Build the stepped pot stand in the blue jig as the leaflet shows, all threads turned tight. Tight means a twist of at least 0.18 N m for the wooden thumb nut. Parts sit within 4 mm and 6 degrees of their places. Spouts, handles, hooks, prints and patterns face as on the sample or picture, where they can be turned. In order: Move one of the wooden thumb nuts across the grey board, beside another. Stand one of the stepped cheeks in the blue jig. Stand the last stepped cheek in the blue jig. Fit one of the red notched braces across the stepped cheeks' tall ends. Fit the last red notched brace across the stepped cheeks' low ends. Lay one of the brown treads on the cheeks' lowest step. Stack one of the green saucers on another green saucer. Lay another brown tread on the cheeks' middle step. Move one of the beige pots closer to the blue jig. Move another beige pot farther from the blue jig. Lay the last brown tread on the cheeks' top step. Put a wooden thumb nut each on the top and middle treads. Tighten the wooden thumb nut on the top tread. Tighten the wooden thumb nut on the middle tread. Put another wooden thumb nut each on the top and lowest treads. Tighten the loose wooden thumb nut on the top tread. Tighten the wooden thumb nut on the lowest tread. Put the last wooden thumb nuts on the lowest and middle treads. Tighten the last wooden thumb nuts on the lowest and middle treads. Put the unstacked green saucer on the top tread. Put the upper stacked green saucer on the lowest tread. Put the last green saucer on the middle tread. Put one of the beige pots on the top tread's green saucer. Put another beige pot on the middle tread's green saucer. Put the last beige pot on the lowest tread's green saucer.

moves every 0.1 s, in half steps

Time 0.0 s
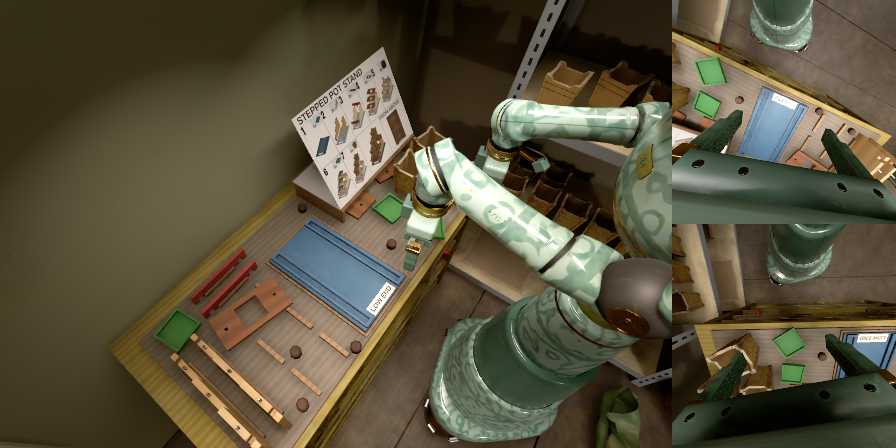C554 R584670397499600500455500411110e653601379 L534652348500600501456501410110e583596294

hold
Re503500510
Re507502528
Re508502536
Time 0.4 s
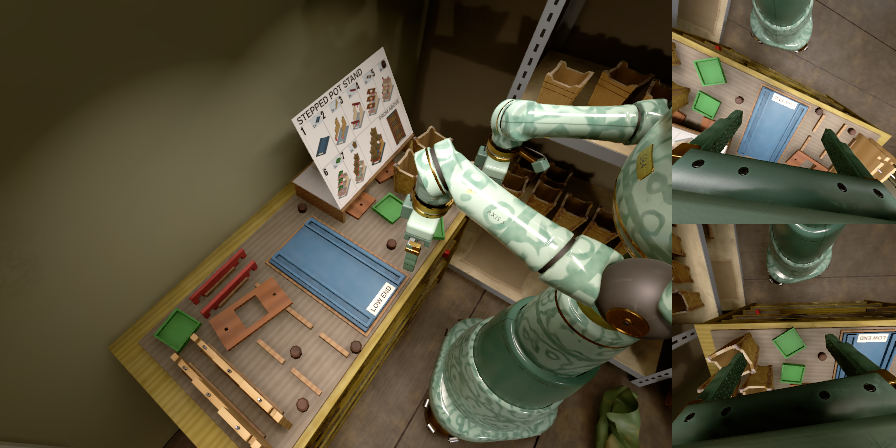C554 R584670397500600501455500411110e654601381 L534652348500600501456501410110e583596294

hold
hold
hold
hold
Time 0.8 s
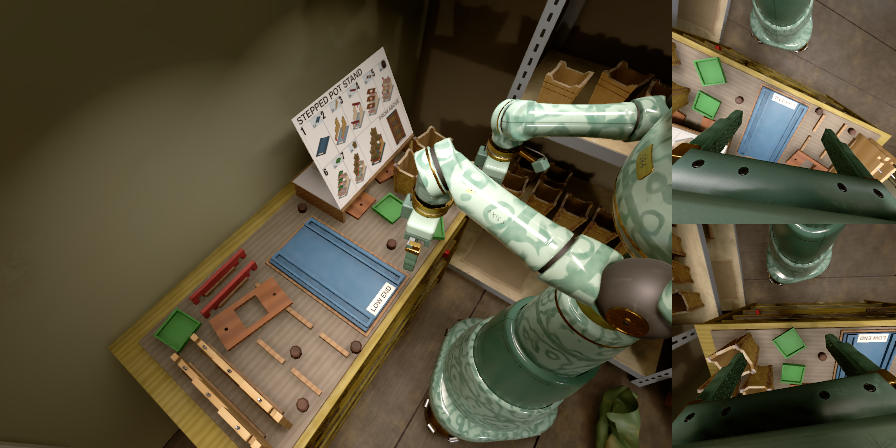C554 R584670397500600500455500411110e655601384 L534652348500600501456501410110e583596294

B502503498
B506509494
B512517489
B518525485
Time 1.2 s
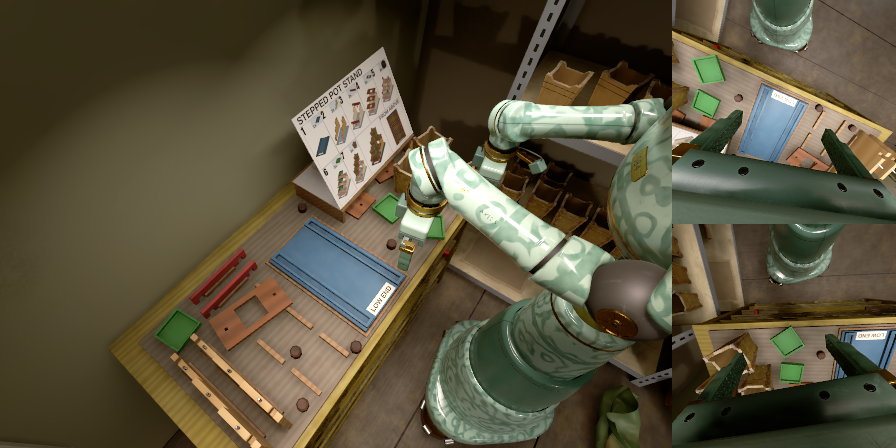C554 R582670397499600500454500411110e652601382 L532652349499600500455500411110e579596293

B523532481
B526537477
B529540474
B530542473
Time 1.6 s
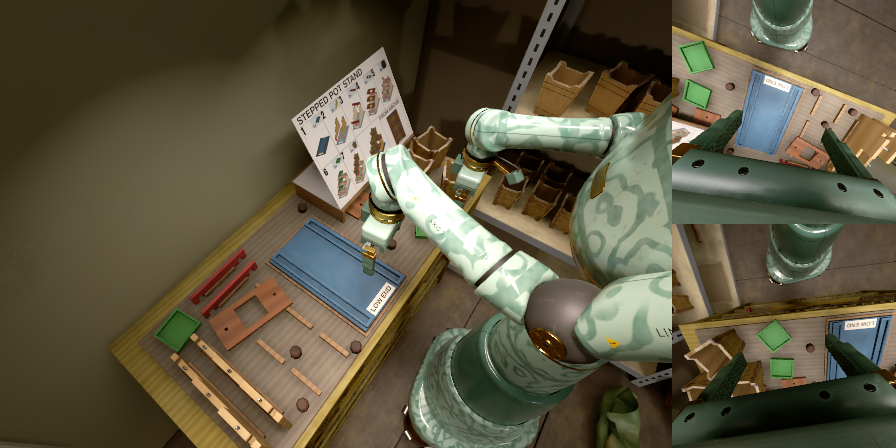C554 R568670390499600500447500415110e639601372 L514652346500600501448501414110e560596288

B531543473
B530542473
B528539475
B525534478
